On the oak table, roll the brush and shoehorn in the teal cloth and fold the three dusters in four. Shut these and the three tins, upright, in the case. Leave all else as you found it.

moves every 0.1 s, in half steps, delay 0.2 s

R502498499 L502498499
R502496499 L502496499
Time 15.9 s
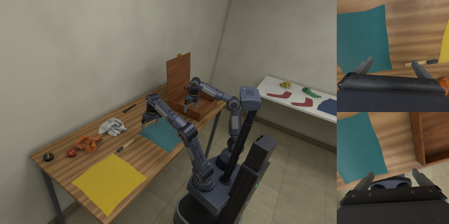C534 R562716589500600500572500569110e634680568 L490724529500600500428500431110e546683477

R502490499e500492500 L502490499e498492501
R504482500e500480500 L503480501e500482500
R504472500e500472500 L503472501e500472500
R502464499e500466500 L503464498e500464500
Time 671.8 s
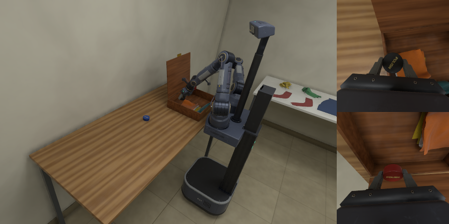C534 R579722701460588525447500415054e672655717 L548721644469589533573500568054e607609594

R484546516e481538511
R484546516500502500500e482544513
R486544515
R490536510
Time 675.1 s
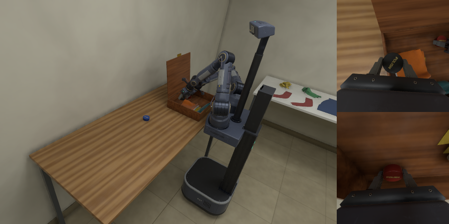C534 R572752708461588525446500416054e664675722 L548721644469589533573500568054e607609594

hold
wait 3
R501498497500500500510
R501498497500500500505
hold
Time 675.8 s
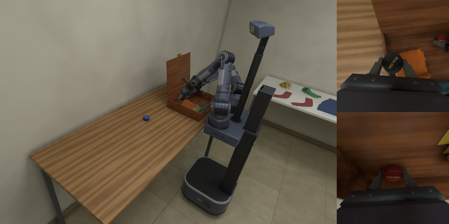C534 R572752708461589525446500416054e664675722 L548721644469589533573500568054e607609594

hold
hold
hold
R501498497500500500505
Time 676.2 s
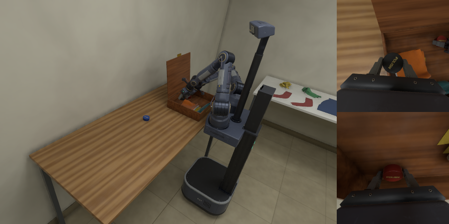C534 R572752708461589525446500416059e664675722 L548721644469589533573500568054e607609594

hold
hold
hold
R502498499500500500505
hold
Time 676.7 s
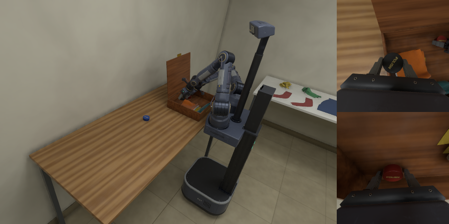C534 R572752708461589525446500416064e664675722 L548721644469589533573500568054e607609594

R501494497
R504478495
R505462493
R508454493e509468495
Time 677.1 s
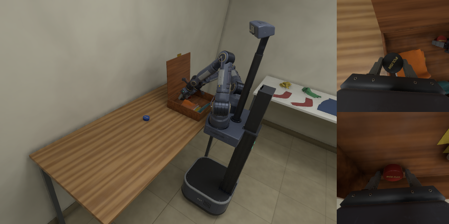C534 R573750708461589525446500416069e664673722 L548721644469589533573500568054e607609594

R509450492e513468495
R523444496501500497500e525458492 L504498502
R536438498498500497500e537452488 L508498509
R541436499497500495500e544448484 L510498510
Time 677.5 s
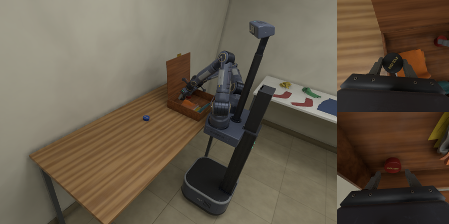C534 R574741707461589525446500416069e666668721 L548721644469589533573500568054e608609594

R541436499497500495500e545448481 L509498511
R539436500497500495500e543450478 L509498511
R542440501497500495500e546454476 L510498513
R552456514496500493500e556468477 L522498522500504500500
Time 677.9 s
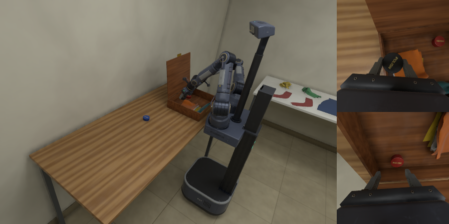C534 R583728708464590523446500416069e675657717 L550721647469589533573500568054e610610596

R564472530496500493500e567480475 L531498533500508500500
R570482538495500491500e568488474 L538500541500510500500
R571484535495500491500e565492472 L538500541502510499500
R569482536495500491500e562492471 L538500541502510499500
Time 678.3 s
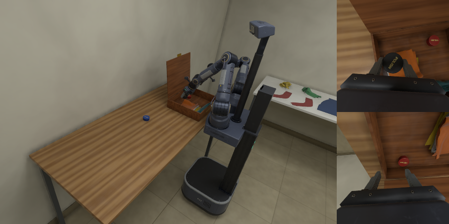C534 R595720712468593521446500416069e687650712 L555721653470589534576501566054e614612598

R569482536495500491500e559494470 L538498541500508500500
R568482534495500491500e553498472 L536498539501508502500
R572482537495502491500e550500471 L538500541503510501500
R569482536495502491500 L536500539502510499500
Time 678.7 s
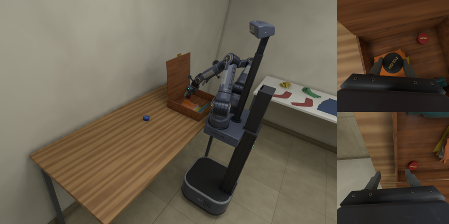C534 R610716720474595517446500416069e700648706 L563721662472589536580500560054e620614602

R569482536495500491500 L536498539500510500500
R569482536496500493500 L536500539500510500500
R567484533496500493500 L536500542502510499500
R553486520496500493500 L534510543502508499500
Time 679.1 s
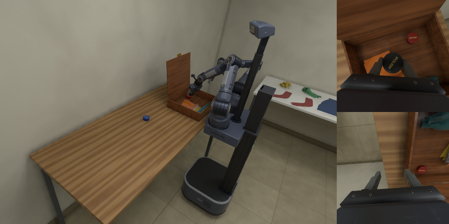C534 R625713728480597513446500416069e710648699 L571722671475589538584500555054e625617604

R536490507497500495500 L529522541500506500500
R531492501499500494500 L526528540500506500500
R530494499e513504490 L527528542500508500500
R530492499498500497500e517520497 L527526542502508499500
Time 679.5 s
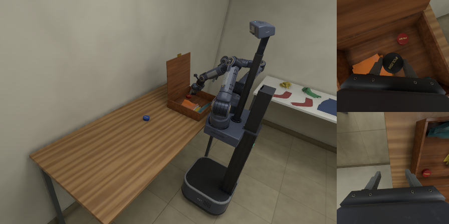C534 R635711732483598510446500416069e716647695 L578725680477589539587500550054e629622609

R530492499497500495500e518534503 L527526542502508499500
R530494499497500495500e518546508 L527526542501506502500
R528494500498500497500e517550509 L525528539501506502500
R518494499e510534506 L518530527
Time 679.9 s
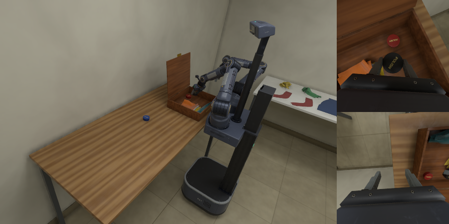C534 R641709733487599508446500416069e719651693 L583731690480589541589500545054e630629615

Re502514503 L505534513
R500498496 L498534504
L499534503
L500534504
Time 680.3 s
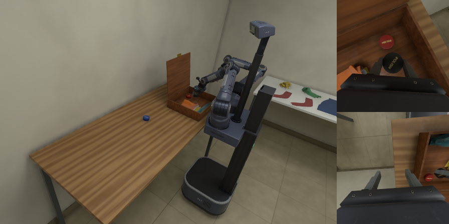C534 R644709733488599508446500416069e722658694 L586738695480589541590500543054e631635620

L500534504
L500536504
L500532504
L501518502
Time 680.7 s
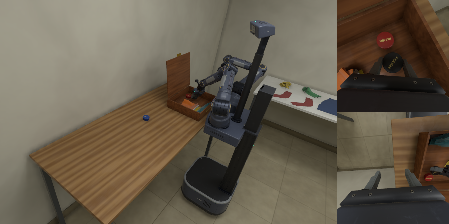C534 R645709733488599508446500416069e722658694 L586746697480589541590500543054e629640623

L501506497
hold
hold
hold
hold
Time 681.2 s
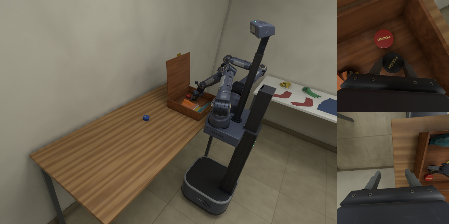C534 R645709733488599508446500416069e722658694 L586750697480589541590500543054e628643626

hold
L500496496
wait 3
L499500498
L499504498
L501506497
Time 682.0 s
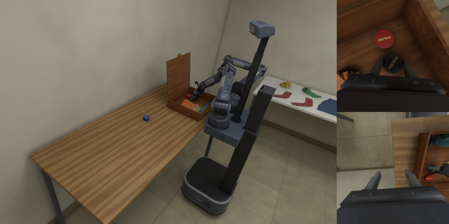C534 R645709733488599508446500416069e722658694 L586750697480589541590500543054e628643626

L501506497
L501504497499500498500
L502504499
L502504499
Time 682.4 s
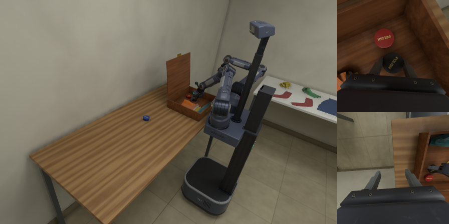C534 R645709733488599508446500416069e722658694 L586752697480589541590500543054e628644626

L501508497
L501498497
hold
hold
hold
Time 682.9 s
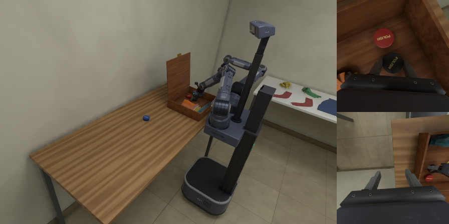C534 R645709733488599508446500416069e722658694 L586752697481589541590500543054e627644626

hold
hold
L500498496500502500510
L500498496500502500505
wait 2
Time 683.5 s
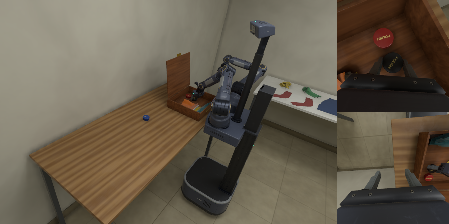C534 R645709733488599508446500416069e722658694 L586752697481589541591500542054e627644626

hold
hold
L501498497501500502505
hold
hold
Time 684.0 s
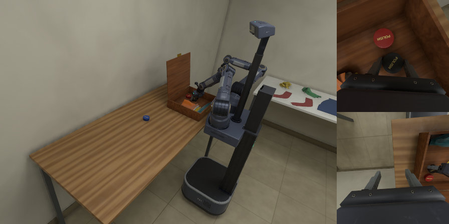C534 R644709733488599508446500416069e722658694 L586752697481589541591500542059e627644626

hold
hold
hold
L501498497500500500505
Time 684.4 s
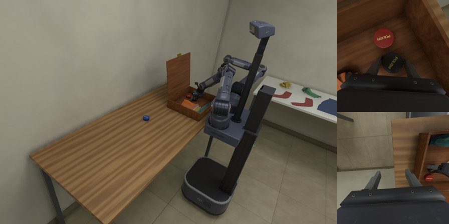C534 R644709733488599508446500416069e722658694 L586752697481589541591500542064e627644626

hold
L501488497
L502470492
L505456488
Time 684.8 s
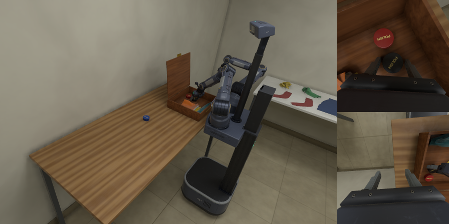C534 R644709733488599508446500416069e722658694 L586752697481589541591500542069e627644626

L508452486
L501448481499498498500
L489446469499494498500
L479442464497492499500
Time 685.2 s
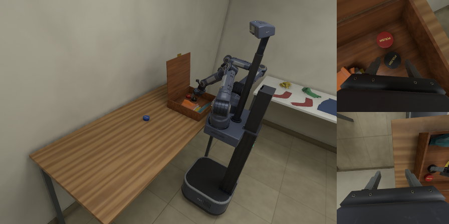C534 R645709733488599508446500416069e722658694 L587743695481589541591500542069e630639622

L480440461497492499500
L480440461497492499500
L479440459497492499500
L468454454497490499500
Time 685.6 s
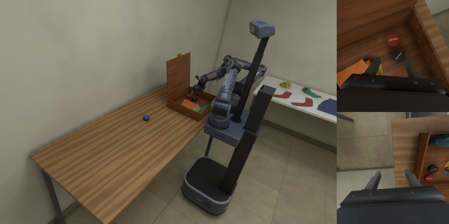C534 R644709733488599508446500416069e722658694 L583730688479590539588500547069e631631616

L455476438496488498500
L443492426496486498500
L440498424496486498500
L441498423496486498503
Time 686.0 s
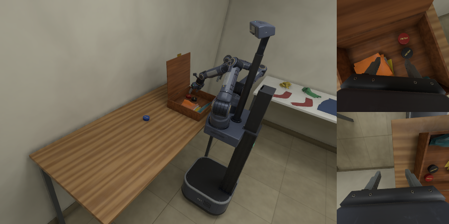C534 R645709733488599508446500416069e722658694 L573723675477591535584500555069e629622608

L441496423496486498500
L441496423498484497500
L441498423498484497500e456478479
L440498424496486498500e457480481
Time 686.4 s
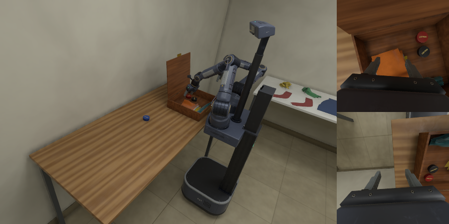C534 R645709733488599508446500416069e722658694 L560722659476592530577499564072e621617604

L440496424496486498500e460484484
L440496421496484498500e462486483
L440496421496484498500
L441496423497486499500
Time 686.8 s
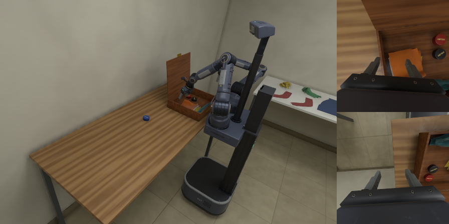C534 R644709733488599508446500416069e722658694 L547722643475594525570499572072e611613600

L441496423497486499500
L440500428496486498500
L436504442498488497500
L431508450499488498500
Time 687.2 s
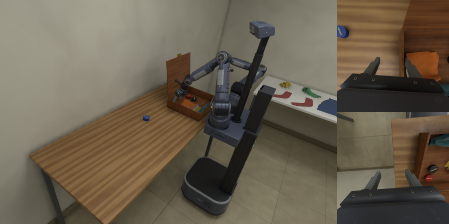C534 R644709733488599508446500416069e722658694 L536721630474594521563500578072e604611597

L433508453499490498500
L435508452497490499503
L432508451499490498500
L435508452499490498500
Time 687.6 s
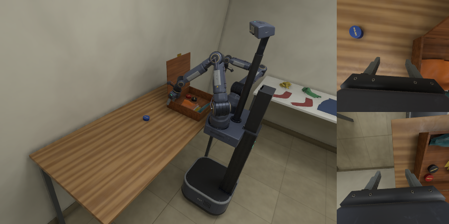C534 R644709733488599508446500416069e722658694 L521723619475595518556500583072e593612596

L433506453499490498500
L433508453499490498500
L433508453499490498500
L435514457499490498500
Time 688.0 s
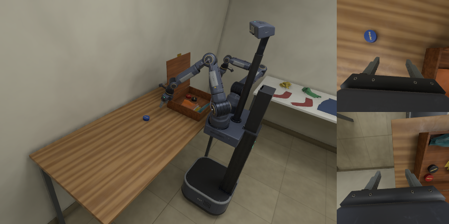C534 R644709733488599508446500416069e722658694 L507725610475596515550500587075e581616596

L440526465499492498500
L443536473499492498500
L445536477500492500500
L444536475500494500500
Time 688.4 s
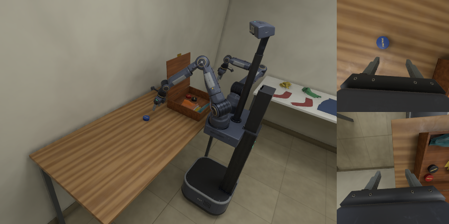C534 R644709733488599508446500416069e722658694 L492731602476596512543500590075e566624597

L443536473500494500500
L457528481500496500500
L480514489500498500500
hold
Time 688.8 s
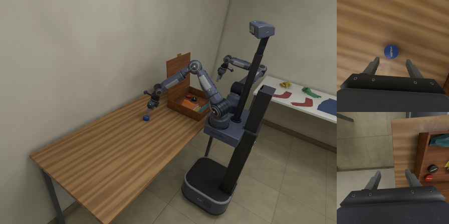C534 R644709733488599508446500416069e722658694 L481737597476597510540500592075e558631597

hold
hold
L494518501
L490538503
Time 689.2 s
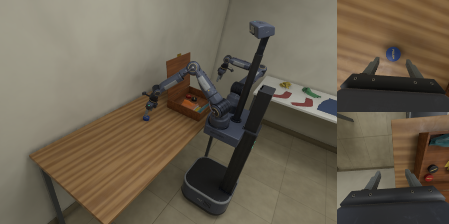C534 R645709733488599508446500416069e722658694 L480738597476597510539500592075e556634596

L490546506
L490542506500498500497
L492532502500498500497
L496524500
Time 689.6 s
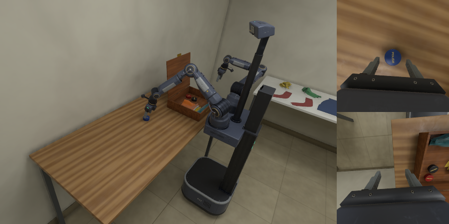C534 R644709733488599508446500416069e722658694 L478746598476597510539500592075e552638597

L496518500
L497518499
L497518499
L496516500
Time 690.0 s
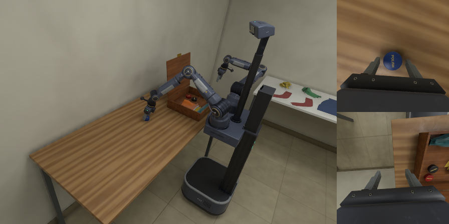C534 R644709733488599508446500416069e722658694 L477751599476597510538500592072e550643598

L497510499
hold
hold
L501498497
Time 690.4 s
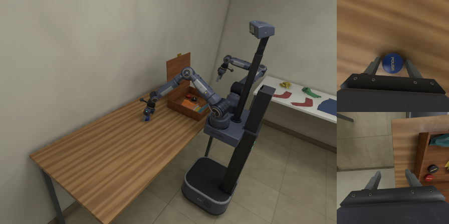C534 R644709733488599508446500416069e722658694 L476754599476597510538500592072e548646599

L501498497500500500495
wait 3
L501500497501500502495
L501500497501500502495
L501498497500500500495
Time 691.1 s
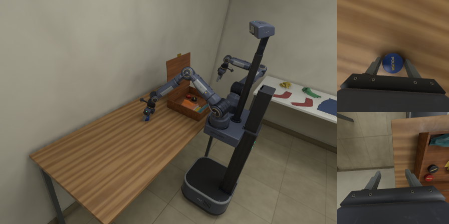C534 R644709733488599508446500416069e722658694 L476754599476597510538500592065e548645599

L501498497500500500495
L502498499500500500495
L502500499500500500495
L501500497500500500495
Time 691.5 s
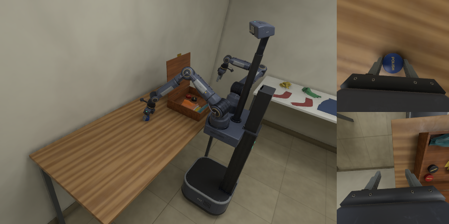C534 R644709733488599508446500416069e722658694 L476754599476596510538500592057e548645599

hold
L501500497500500500495
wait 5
L501502497
hold
hold
L503486498
L507472496
L507462496502502499500
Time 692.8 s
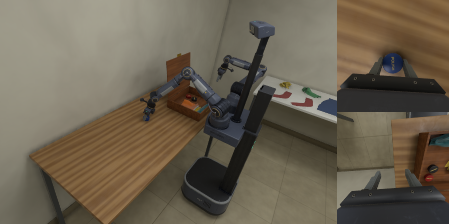C534 R645709733488599508446500416069e722658694 L476754599476596510538500592054e548645599

L511462496
L527462503500504500500
L545460511500504500500
L556460516500506500500e541450499
